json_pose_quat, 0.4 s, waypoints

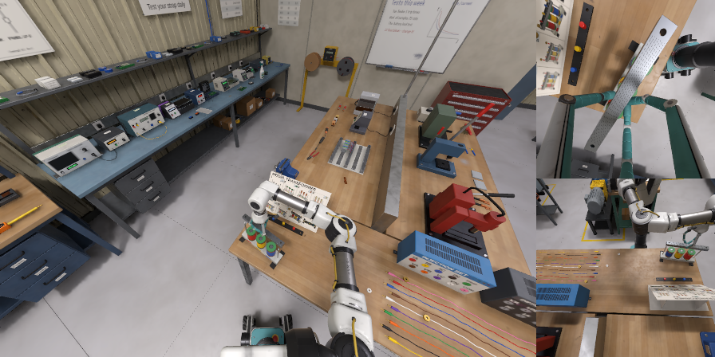R 529 27 209, 0 0 -100, -77 64 0, 17, tips 0 -27 199, 5 7 196, -5 7 196. Base. Camera 61 -7 1136, 68 -1 -73, -2 -100 0
{"arm": {"position": [0.529, 0.027, 0.209], "rotation": [0.001, 0.424, -0.906, 0.001], "gripper": 0.017, "thumb": [0.000, -0.027, 0.199], "index": [0.005, 0.007, 0.196], "middle": [-0.005, 0.007, 0.196]}, "base": [0.000, 0.000, 0.000]}

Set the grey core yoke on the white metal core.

{"arm": {"position": [0.516, 0.036, 0.207], "rotation": [0.000, 0.424, -0.906, 0.002], "gripper": 0.026, "thumb": [0.000, 0.016, 0.181], "index": [-0.002, -0.022, 0.186], "middle": [0.003, -0.022, 0.186]}}
